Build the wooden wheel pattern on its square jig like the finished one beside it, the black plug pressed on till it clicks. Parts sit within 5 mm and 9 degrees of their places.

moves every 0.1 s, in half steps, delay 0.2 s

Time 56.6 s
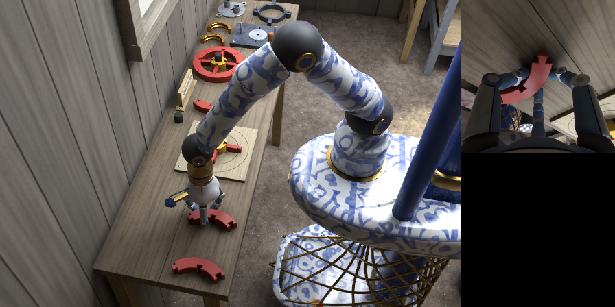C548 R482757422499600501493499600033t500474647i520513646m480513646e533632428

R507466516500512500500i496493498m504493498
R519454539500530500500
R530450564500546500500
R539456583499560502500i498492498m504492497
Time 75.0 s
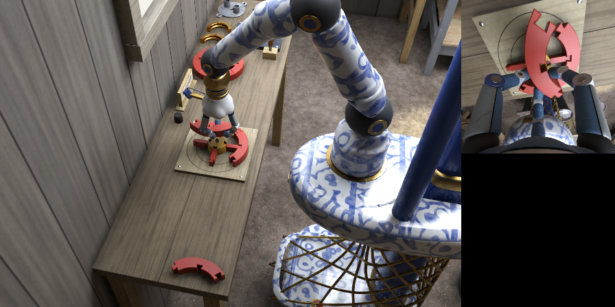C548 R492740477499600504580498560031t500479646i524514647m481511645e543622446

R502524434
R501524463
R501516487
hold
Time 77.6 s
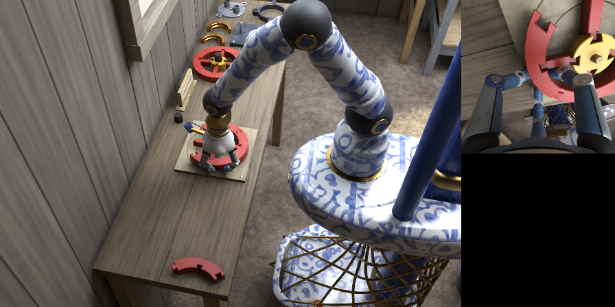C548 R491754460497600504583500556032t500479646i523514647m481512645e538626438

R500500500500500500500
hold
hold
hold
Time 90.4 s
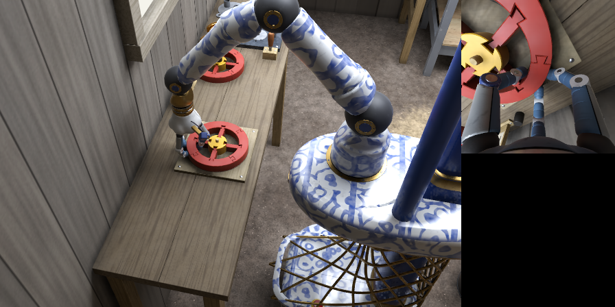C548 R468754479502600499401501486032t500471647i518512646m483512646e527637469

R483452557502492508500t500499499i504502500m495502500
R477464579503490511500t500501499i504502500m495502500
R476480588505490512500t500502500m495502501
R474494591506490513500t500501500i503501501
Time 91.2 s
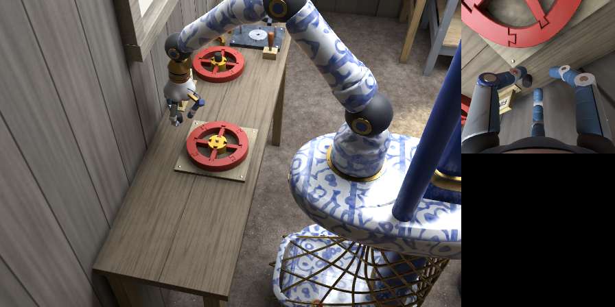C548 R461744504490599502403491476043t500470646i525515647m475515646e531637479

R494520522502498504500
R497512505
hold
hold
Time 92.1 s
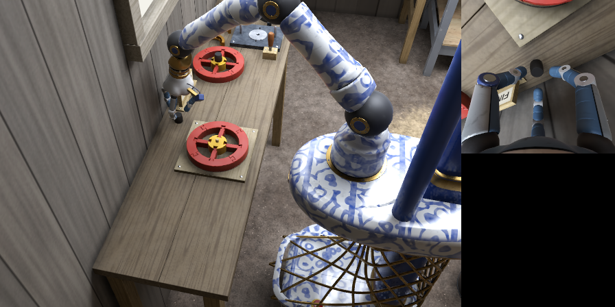C548 R458749515485599504405487471044t500470646i526515647m475515647e529642485

R502526501
R502522501
R500516500
R500508500
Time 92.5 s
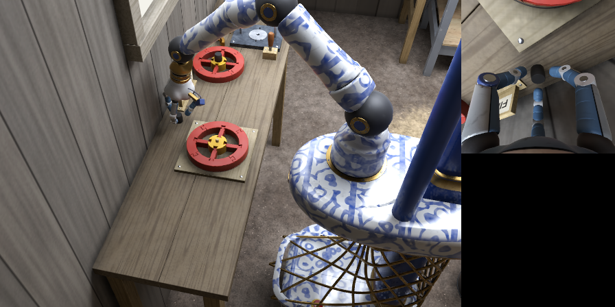C548 R458754515485599504405487471044t500470646i526515647m475515647e528645486

R500502500
hold
hold
Rt500505500i495497500m504497500
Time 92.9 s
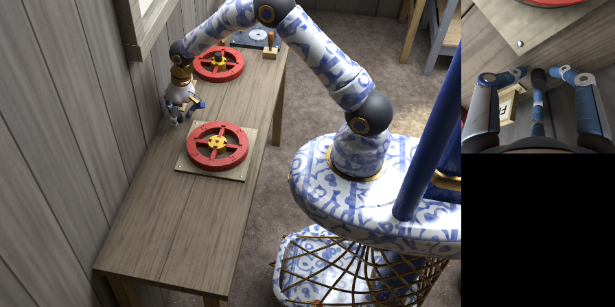C548 R458756515485599504405487471044t500470646i526515647m475515647e527646487

hold
Ri495497500
Rt500505500i495497500m504498500
Rt500504500i495497500m504498500
Rt500504500i495497500m504498500
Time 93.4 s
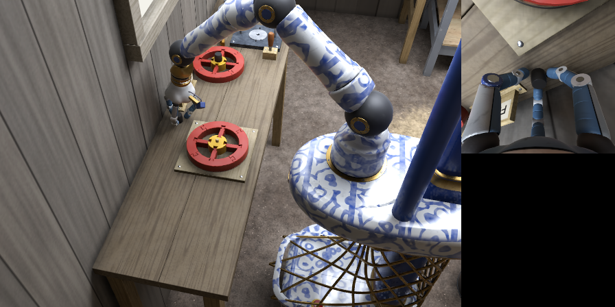C548 R458756515485599504405487471034t500475646i521512647m478512647e527646487

Rt500505500i495497499m504498500
Ri495497499m504498500
Rt500501500i498499499m502499499
Rt500517491i476486485m523487486
Rt500533477i460477462m540477463
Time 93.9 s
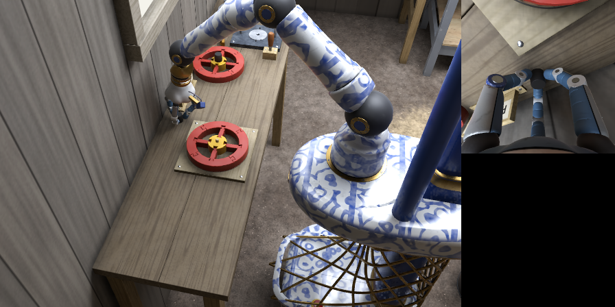C548 R458756515485599504405487471025t500480647i517510647m482511647e527646487

Rt500542464i453473442m547473444
R501490498t500541466i454474444m546473446
R505472496i454474445m545473447
R514452485t500539468
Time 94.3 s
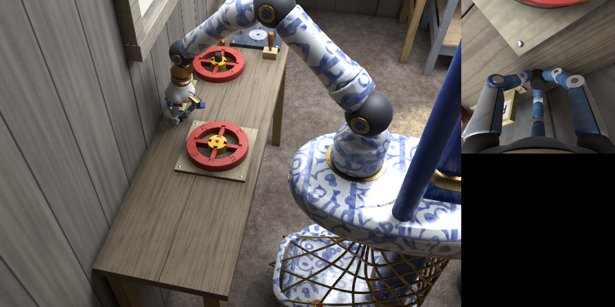C548 R458756515485599504405487471019t500482645i515508646m484510645e527646487

R531438467t500538469
R551436444499500497500
R571444426499500495500
R581460413498498492500
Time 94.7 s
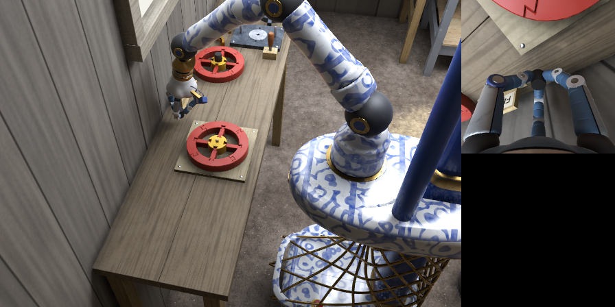C548 R461748511485599505405487471019t500483644i515509646m485511645e532639483

R584476413498500492500
R577490420
R566500432499500495500
R552508447
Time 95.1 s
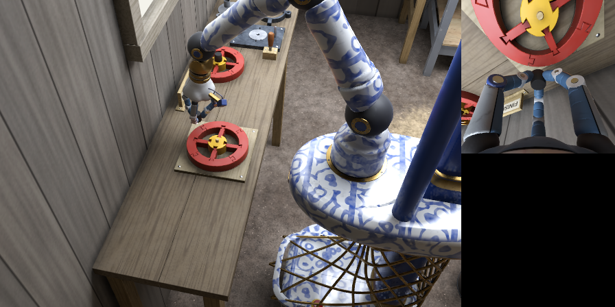C548 R477739494488599504405490471019t500483644i515509646m485511645e544625472

R535512465499500495500
R522514478
R509510489
R503506495
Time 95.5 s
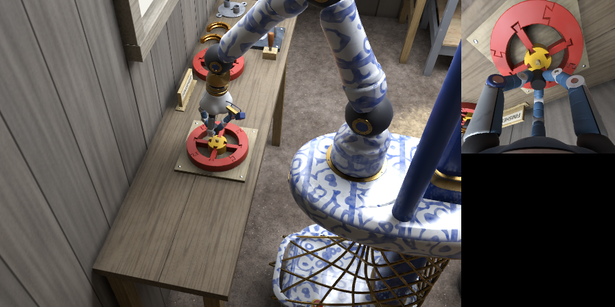C548 R489740483491599504405492471019t500483644i515509646m485511645e550620466

R503504499498500499500
hold
hold
hold
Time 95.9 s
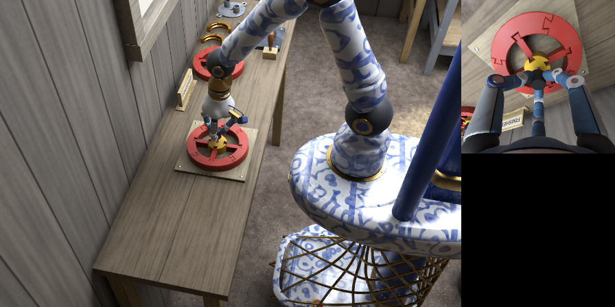C548 R490742481492600503405493471019t500483644i515509646m485511645e550621466

hold
R500506500
R501512498i454474445m544471447
R501514498
R501514498
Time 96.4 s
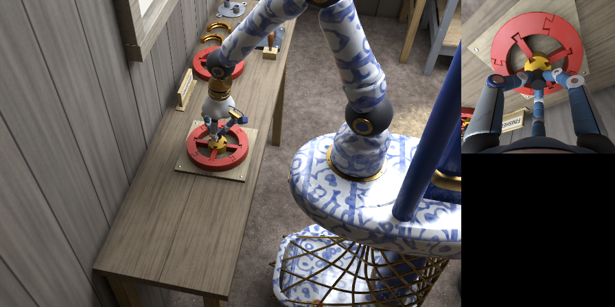C548 R490742481492600503405493471019t500483644i515509646m485511645e549621466

R500512500
R500508500
hold
hold
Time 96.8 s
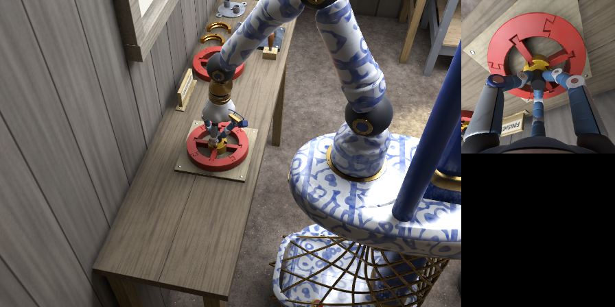C548 R490745481492600503405493471019t500483644i514509645m484510645e548622467

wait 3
R500506500
R500514500
R500516500
R500520500
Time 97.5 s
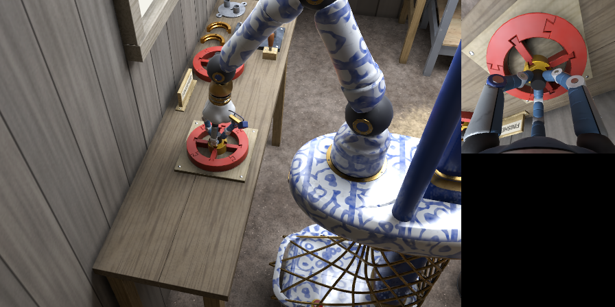C548 R490746481492600503405493471019t500483644i514509645m484510645e547622467

R500524500t500538469i455473446m545473448
R500528500
R498532499
R500532500
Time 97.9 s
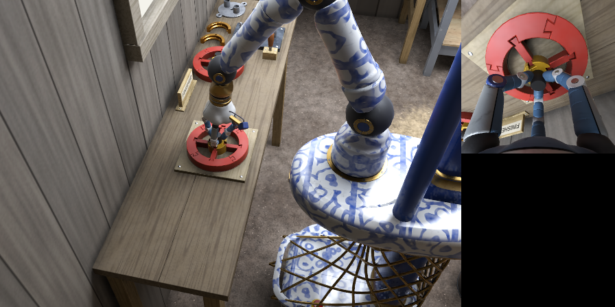C548 R490747481491600503405492471019t500484644i514509645m484511645e546622467

hold
hold
R498520499
R500510500501498498500
R500502500
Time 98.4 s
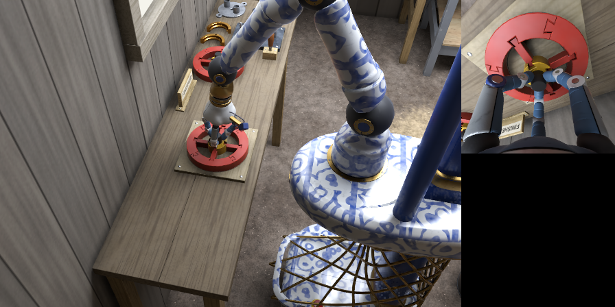C548 R490747481491600503405492471019t500484643i514510644m484511644e546623467

R500496500500500500500
R500494500
R500492500
hold
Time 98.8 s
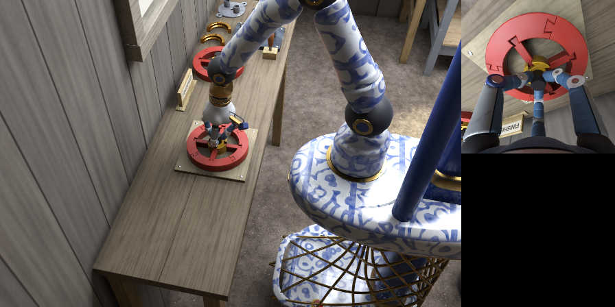C548 R490747481491600503405493471019t500484643i514509645m484511644e547622467

hold
hold
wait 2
R500504500502500501500
R500508500
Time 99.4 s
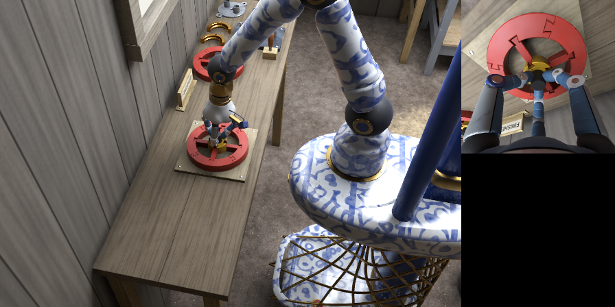C548 R490746481491600503405493471019t500484643i514509645m484511644e547622466

R500508500
R500504500501500498500
hold
R500504500
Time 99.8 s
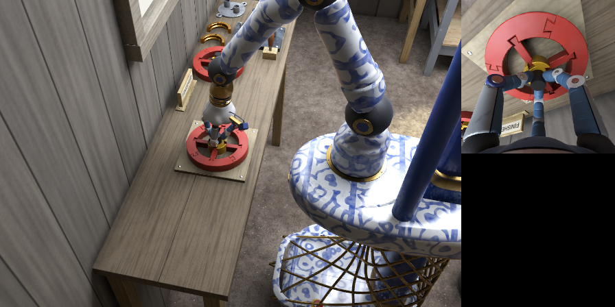C548 R490747481491600504405492471019t500484643i514509645m484511644e547622466

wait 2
R500502500t500522487i471483479m529482480
Rt500501500i499500500m501500500
R500500500t500499500i501500500m500501500
R503498499t500499500i501501500m499501500
R500484500t500499499
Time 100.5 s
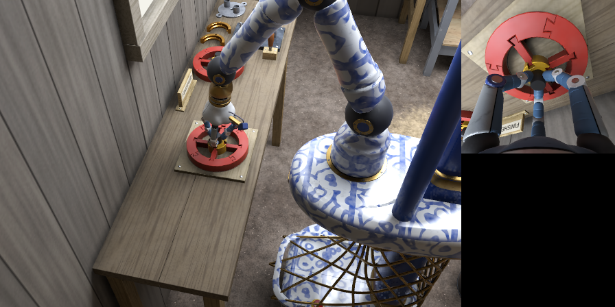C548 R490747481491600504405493471021t500482644i515509645m483511645e546622466

R500466500t500498499i501501499m499500499
R505446499t500489501i510506500m492504500
R511434497498500499500t500481502i517509501m485507501
R518430492498500496500t500485502i515508501m487506501
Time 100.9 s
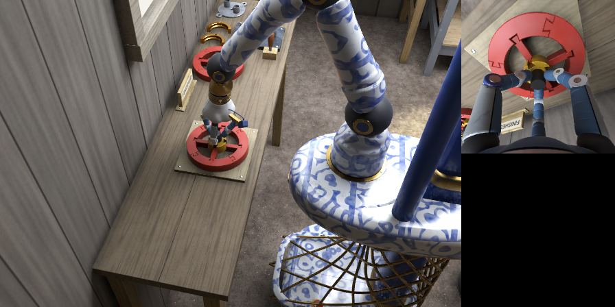C548 R490743481491600504405493471025t500480644i516510645m482512645e549621465

R527436490497500494500
R538440487498500492500
R543446486498500492500t500499501m498501501
R540458487498500492500i501500501
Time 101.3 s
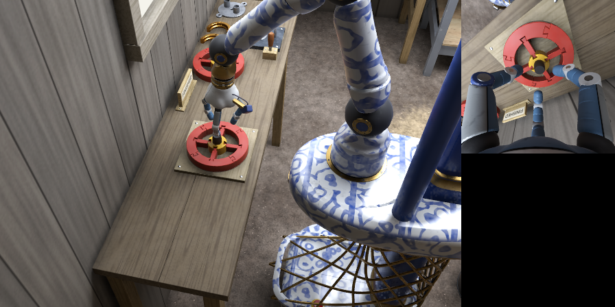C548 R494729479493600503404495471057t500463646i531519646m469518646e560616461

R534470490497500494500
R522482494497500494500
R514490496
R505496499
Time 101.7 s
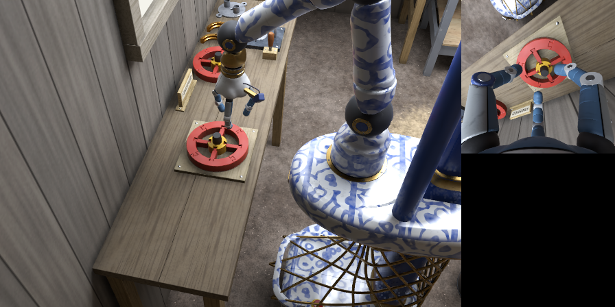C548 R502720477498600502404499471061t500462647i533519647m467519647e569613456

hold
hold
hold
hold
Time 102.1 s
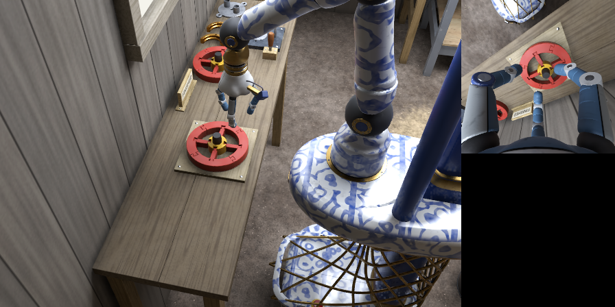C548 R504718476500600501404500471061t500462647i533519647m467519647e571613455

hold
hold
hold
hold
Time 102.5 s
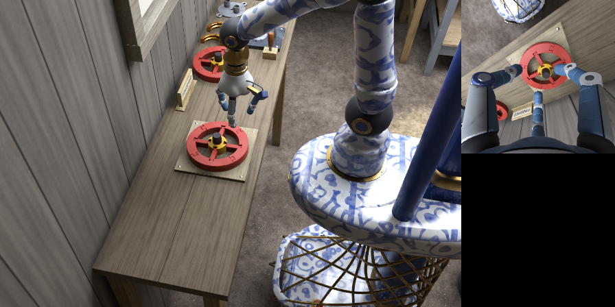C548 R504718476500600501404500471061t500462647i533519647m467519647e570613455

hold
hold
hold
hold
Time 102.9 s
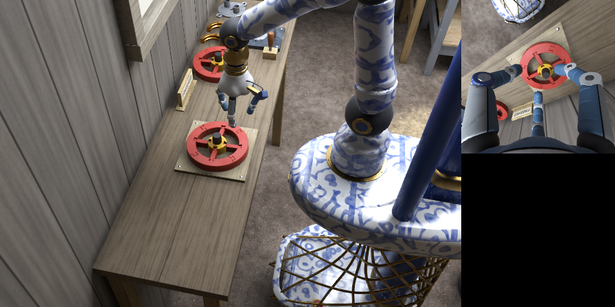C548 R504718476500600501404500471061t500462647i533519647m467519647e570613455

done
